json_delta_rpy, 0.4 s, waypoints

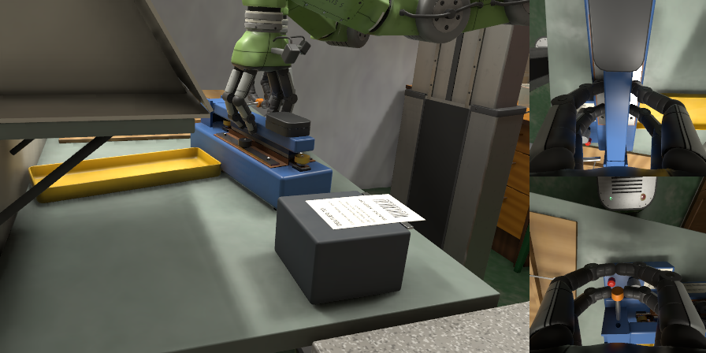R 406 -84 89, 0 0 -100, 1 100 0, 0, tips 18 -9 130, 18 4 130, -18 14 131, -18 -16 131. L 524 74 103, 0 0 -100, 100 -1 0, 29, tips 18 22 146, 18 -23 146, -18 -23 146, -18 22 146. Base. Camera 926 731 292, -50 -79 -35, -85 52 5

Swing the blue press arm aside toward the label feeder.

{"right": {"position": {"x": 2.3, "y": -54.8, "z": -0.3}, "thumb": {"thumb_x": 0.0, "thumb_y": 1.7, "thumb_z": -1.5}, "index": {"index_x": 0.0, "index_y": -3.1, "index_z": -1.4}, "middle": {"middle_x": 0.0, "middle_y": -3.0, "middle_z": -1.2}, "ring": {"ring_x": 0.0, "ring_y": 2.8, "ring_z": -1.0}}, "left": {"position": {"x": -0.6, "y": 5.3, "z": 42.2}, "rotation": {"roll": -0.1, "pitch": -0.1, "yaw": 0.2}, "grip": 0.11, "thumb": {"thumb_x": 0.0, "thumb_y": -33.8, "thumb_z": -17.8}, "index": {"index_x": 0.0, "index_y": 45.9, "index_z": -28.2}, "middle": {"middle_x": 0.0, "middle_y": 45.6, "middle_z": -28.6}, "ring": {"ring_x": 0.0, "ring_y": -45.5, "ring_z": -28.9}}, "base": {"forward": 0.1, "left": 0.0, "turn_left": 0.0}}
